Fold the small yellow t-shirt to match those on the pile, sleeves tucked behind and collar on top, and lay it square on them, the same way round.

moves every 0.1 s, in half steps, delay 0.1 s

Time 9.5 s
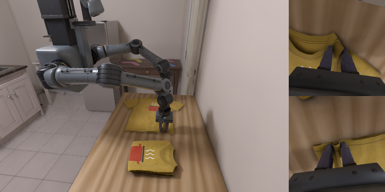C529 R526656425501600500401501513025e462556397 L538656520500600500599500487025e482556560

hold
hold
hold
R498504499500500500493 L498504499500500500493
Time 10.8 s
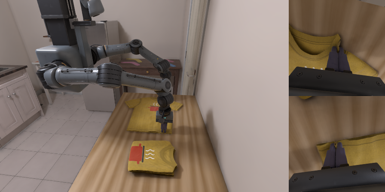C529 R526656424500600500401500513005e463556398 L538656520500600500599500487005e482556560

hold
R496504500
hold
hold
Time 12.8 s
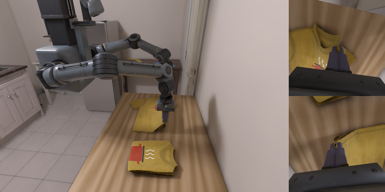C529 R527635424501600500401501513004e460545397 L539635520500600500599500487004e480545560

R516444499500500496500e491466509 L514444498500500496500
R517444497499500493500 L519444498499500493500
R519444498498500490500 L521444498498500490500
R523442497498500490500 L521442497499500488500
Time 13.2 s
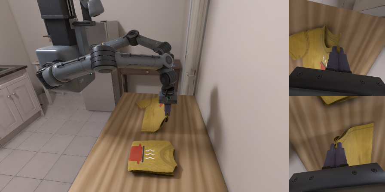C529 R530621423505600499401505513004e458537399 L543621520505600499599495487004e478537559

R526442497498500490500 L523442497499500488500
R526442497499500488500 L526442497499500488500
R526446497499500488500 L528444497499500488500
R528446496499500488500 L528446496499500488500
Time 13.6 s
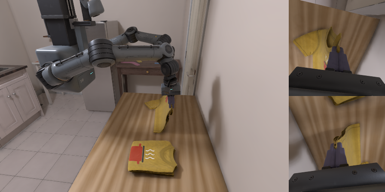C529 R536609423513599498402513513004e456532401 L548609519513599498598486487004e476532559

R530448496499500488500 L530448496499500488500
R533448495497500488500 L533448495499500488500
R534450494497500488500 L535450496499500488500
R536452494499500488500 L536452494499500488500e494482475
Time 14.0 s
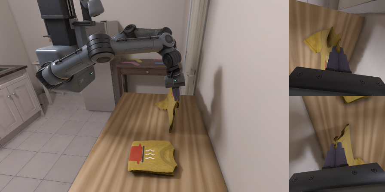C529 R542598422520598497403521513004e456529404 L554598518521598497597479487004e475529556

R537452495500500487500 L536452494499500488500
R536454494498500486500 L535454496500500487500
R533458495497500488500 L535458496500500487500
R532460497499500488500 L533460495499500488500
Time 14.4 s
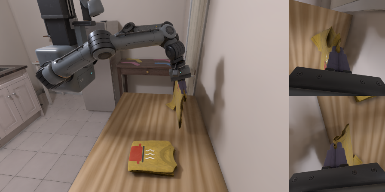C529 R550588421530595496405530513004e456527408 L562588517529596496595471488004e473526550

R533462495499500488500 L532462497499500488500
R531464495499500488500 L530464496499500488500
R528468497498500490500 L528466496499500488500
R528468496498500490500 L528468496498500490500
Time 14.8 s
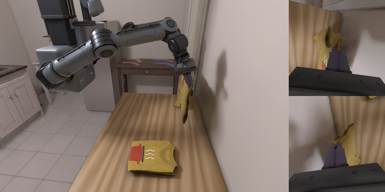C529 R556579420537593496408538512004e457526414 L569579516537593496592462488004e473526545

R528472497498500490500 L528472497498500490500
R526474497498500490500 L524476496498500490500
R521478497498500490500e503500517 L522478499500500491500
R519482498499500493500e501502512 L521480498499500493500
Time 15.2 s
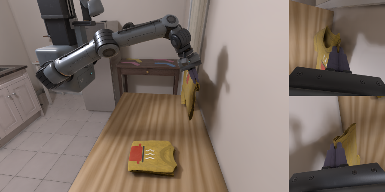C529 R563572419544589494411545512004e458528421 L575573516544589494589455488004e473527540

R512488497500500496500e500500509 L512488497
hold
L500500500
hold
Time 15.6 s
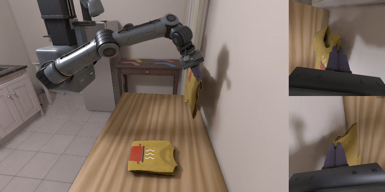C529 R565570419546588494412547512004e458528422 L577570515546588494588453489004e473528537

hold
hold
hold
hold
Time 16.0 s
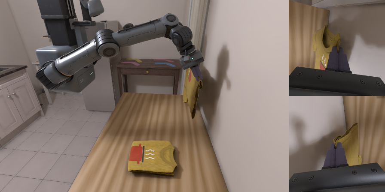C529 R565570419547588494412547511004e458528422 L577570515546588494588453489004e473527538

hold
hold
hold
hold
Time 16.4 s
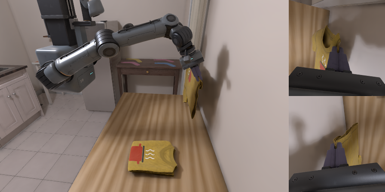C529 R565571419546588494412547511004e458528422 L577570515546588494588453489004e473527538

hold
hold
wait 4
R498512499 L498512499
R496526500 L497526501
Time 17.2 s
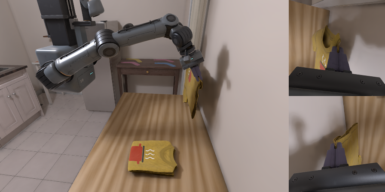C529 R565571419547588494412547511004e458528422 L577571515546588494588453489004e473527538

R494530499 L493532501
R493530501 L490530502
R488530501 L488528501
R484528501 L486528502
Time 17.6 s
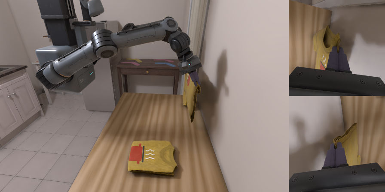C529 R563578419547588494412547511004e457527414 L575577516546588494588453489004e474527545

R478524501 L477526503
R470522504 L470522504
R462522507 L462520507501500498500e487486558
R455520506499500497500 L455520506499500497500
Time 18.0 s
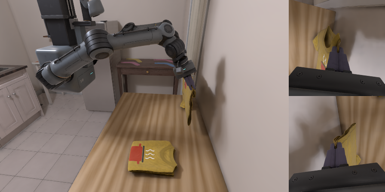C529 R557583420547588494413547511004e454526404 L570583516547588494587453489004e473527555

R451522506 L450522508
R451524506 L450526508
R454526505501500498500 L453526507501500498500
R455530506 L455530506
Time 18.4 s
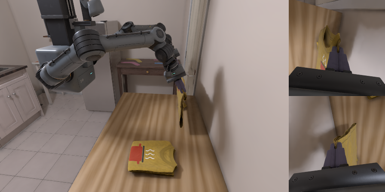C529 R547588421548587494413549511004e449525392 L559588518548587494587452489004e470525569

R455536506 L455534506
R455536506499500497500 L457538507499500497500
R455538506e483504470 L457540507e488508536
R455542506 L455542506
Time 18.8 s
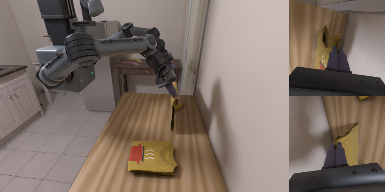C529 R537596423550586494414550511004e445527384 L549596519550587494586450489004e468527578

R455542506 L455540506
R455542506501500498500 L455542508499500497500
R455542506499500497500 L454544505
R454544505499500497500 L454544505
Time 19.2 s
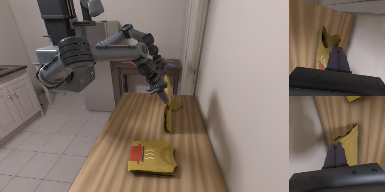C529 R527605424551586494415551511004e442529378 L539605520551586493585449489004e466530585

R455544506 L457542507501500498500
R455544506e493510486 L457544507e496510518
R455544506501500498500e494508489 L455544506499500497500e495510515
R456544504499500497500 L455544506
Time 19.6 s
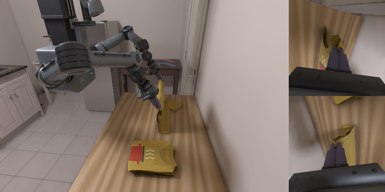C529 R517615425552585493415552511004e440532374 L529615521552585494585448489004e465533589

R458544505 L457546507
R460544506 L460544506
R460544506501500498500 L460542506501500498500
R460542506 L460542506
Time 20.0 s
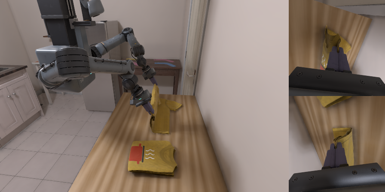C529 R508625427553585493416553511004e440535372 L520625523553585493584447489004e465537593

R460542506499500497500 L460540506499500497500
R461540504 L463540505e503514503
R463538505 L464538506
R465536504499500497500e508512502 L464536506501500498500
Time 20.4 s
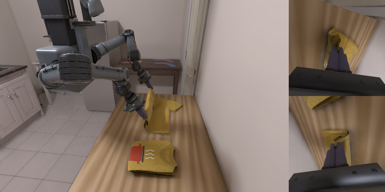C529 R499634428554584493417554511004e442540371 L511634524554584493583446489004e465541594

R465536504e509512504 L464536506e508530506
R467534505e511514505 L467534505499500497500e507542510
R467532505e511516505 L470532504499500497500e507538508
R470530504499500497500 L470530504e506524501
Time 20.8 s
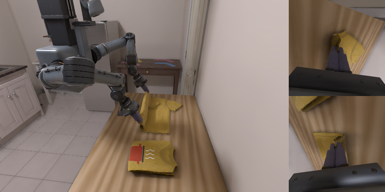C529 R490642429555583493417555511004e444544372 L503642525555583493582444489004e467549595

R472528503e510532498 L472528504501500498500
R472528503e506542492 L472528504499500497500e505528503
R474526503501500498500 L475526502499500497500e503542508
R477524503 L477524503
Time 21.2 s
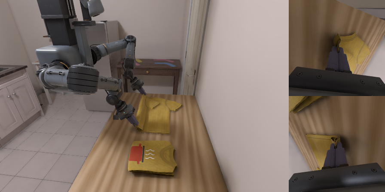C529 R485648429556583493418556511004e446550371 L497648526556582493582443490004e468552595

R479522503499500497500 L479520503
R483518503 L483518503
R490510502 L490510502
hold
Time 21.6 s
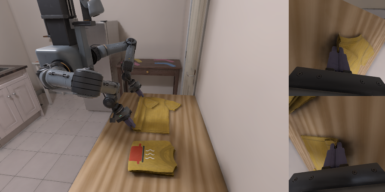C529 R481652430557582493419557511004e448554373 L493652526556582493582443489004e468558596

L500500500
hold
hold
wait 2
R500500500500500500519 L500500500501500498520
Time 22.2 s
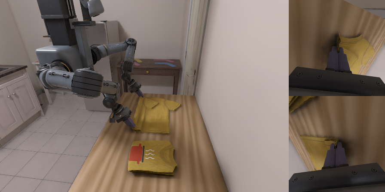C529 R481652430557582492419557511004e448554373 L493652526556582493582443489004e468558596

hold
hold
hold
hold
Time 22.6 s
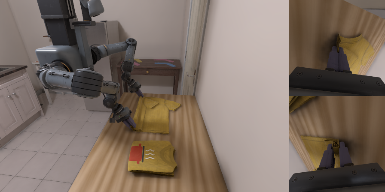C529 R481652430557582493419557511023e448554373 L493652526557582493581443489005e469558595

hold
R497500501 L497500501
R488498501 L488496501499500502500
R477494503499500502503 L479494503
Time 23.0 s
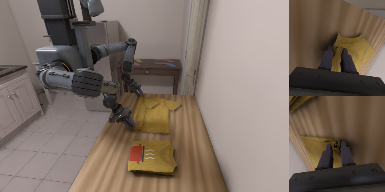C529 R480652430557582493419557511023e448554373 L492652526557582493581443489024e469558595

R472490503501500503500 L474490503501500503500
R474486503502500505504 L474486503502500505504
R477482503502500510500 L475482502502500510500
R479478503502500514500 L479478503502500514506
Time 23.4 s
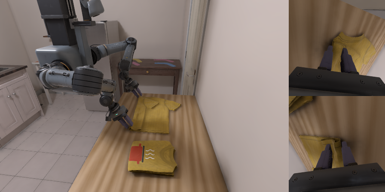C529 R474649431553584493416554511027e448551373 L486649527553585493584447489024e469555595

R486476502501500516500 L486476502501500516500
R493474501501500518505 L493474501502500519503
R497472501502500519500 L497472501502500519500
R500470500502500519504 L500470500502500519503
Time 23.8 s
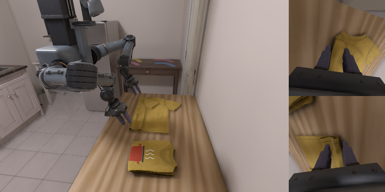C529 R471644431543590494411544511032e445547372 L484644527543590495589457488033e467551596

R501468498502500519500 L503466499502500519500e488468503
R507464499502500519504 L510462498502500519504
R523456497502500519500e480470495 L523456493502500519500
R535454496502500519504e485470500 L536454488502500519504
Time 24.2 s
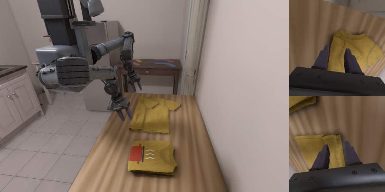C529 R473636431530595496405530512040e440542368 L485636527530595496595470488040e464545598

R545458494502500519500 L544458485502500519500e505468476
R547466493502500519500 L547466484502500519500e507458466
R547474493502500514500 L545474483502500514500e510466463
R546480495503500512500 L543480483503500512503e516484466
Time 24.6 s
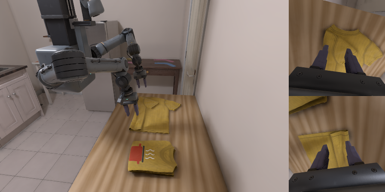C529 R482628430516599498402516513044e439537369 L495627524516599498598484487044e464538593

R545484494503500512500 L542486484501500512500e518492462
R545488494501500512504e518486528 L542488484501500512500
R545490494499500511500e519484531 L542490484500500509500
R545492494500500509500e520492529 L541492484500500509500
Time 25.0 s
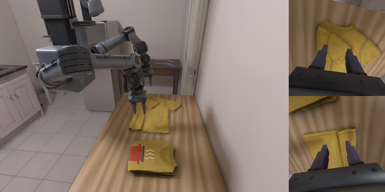C529 R492624429507600499401507513044e442535374 L504624520507600499599493487047e468534585

R540494494501500507500 L538494485501500507500
R536496494500500504500 L535496485502500505503e512490459
R533498495500500504500 L532498488502500505500e510490463
R528498496500502504500 L527498488e509496471
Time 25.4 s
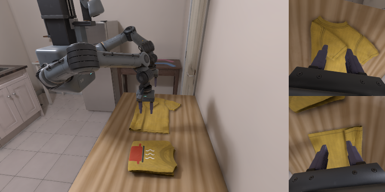C529 R502623427501600500401501513048e447534381 L513623517501600500599499487047e472533575

R516498499 L517500492
R504500500500500500500 L505500498500500500500
hold
hold
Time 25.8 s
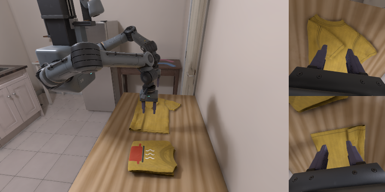C529 R504623427500600500401500513048e448534383 L516623516500600500599500487050e473533573

hold
hold
R509504500 L517504492
R517508497 L533508486
R522512495 L543510483
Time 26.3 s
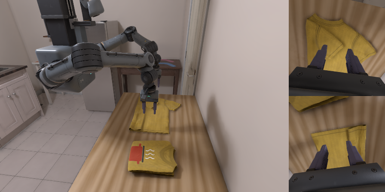C529 R505623427500600500401500513048e449534383 L518624515500600500599500487050e473533572

R524514496 L546514482
R525516498 L550518481
R527518499 L554518479
R529522498 L557520478
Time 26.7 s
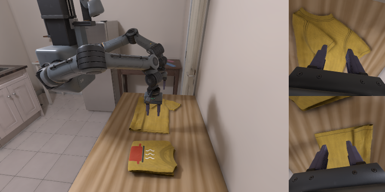C529 R511627426500600500401500513048e451536386 L529627511500600500599500487050e477537562

R529524498 L557524478
R528526497 L554528479
R526530497 L551530480
R526532497 L549532481
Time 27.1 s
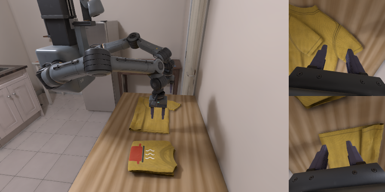C529 R518633426500600500401500513048e456541391 L542633505500600500599500487050e481545545

R526534497 L548534482500500500497
R523534497 L543536483e498552422
R519538498 L541538484e495558425
R518542499 L536540484e493560435
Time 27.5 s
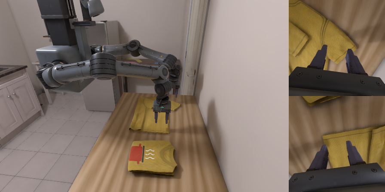C529 R523641425500600500401500513048e459546395 L552641502499600500599501487047e481557527

R518542499 L523530489e495542463
R511526501 L509512495e496514489
R504508500 L504502502e499500502
R501500498 Le499500502
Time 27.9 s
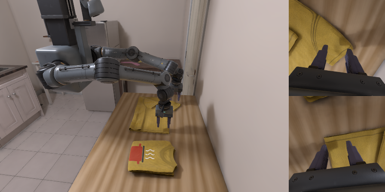C529 R525647425500600500401500513048e461550397 L555645500500600500599500487047e480563522

hold
hold
hold
R496500500 L496500500 B502500500
R490500502 L490500502 B505500500
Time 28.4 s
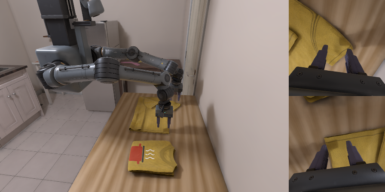C529 R525647425500600500401500513048e461550397 L555645500500600500599500487047e480563522

R486498502 L486500502 B507500500
R481498502 L481498502 B510500500
R476500504 L476498504 B512500500
R474500503 L474500503 B514500500
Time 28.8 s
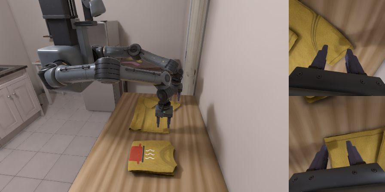C529 R525647425500600500401500513048e463550394 L554645500500600500599500487047e484559527

R474500503e490488484 L474500503 B514500500
R475500502 L474500503 B513500500
R476500504 L476500504 B512500500
R479500503 L479500503 B510500500
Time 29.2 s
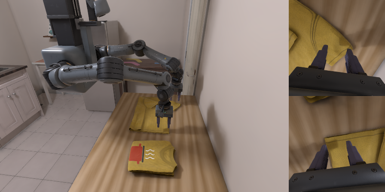C529 R525647425500600500401500513048e467548389 L555645500500600500599500487047e491554535

R486500502 L486500502 B507500500
R491500500 L491500500 B504500500
L496500500
hold
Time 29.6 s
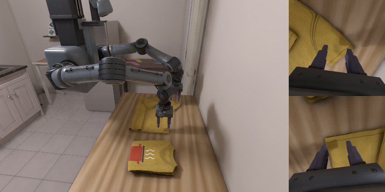C529 R525647425500600500401500513048e469547386 L555645500500600500599500487047e494552539

hold
hold
hold
R502506501 L505506498
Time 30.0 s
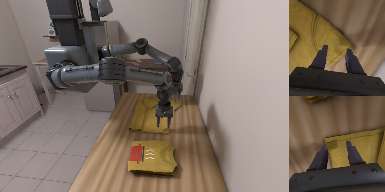C529 R525647425500600500401500513048e469547386 L555645500500600500599500487047e494552539

R504512500 L511512496
R504516500 L513518495
R504518500 L511520494
R504520500 L511524496e504532486
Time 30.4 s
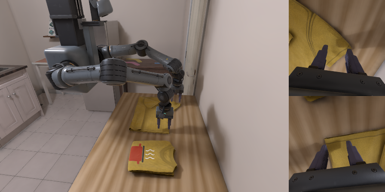C529 R526650425500600500401500513048e470549387 L557648499500600500599500487047e494556535

R502522501 L508526497
R500522500 L503526499
R500520500 L500524500
R500516500 L500522500
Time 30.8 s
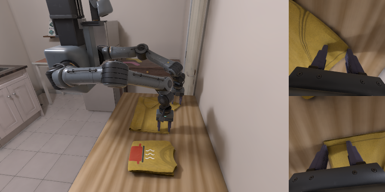C529 R526654425500600500401500513048e470552388 L558653499500600500599500487047e495561533

R500514500 L502518501
R501508498500500500497 L500510500
hold
hold
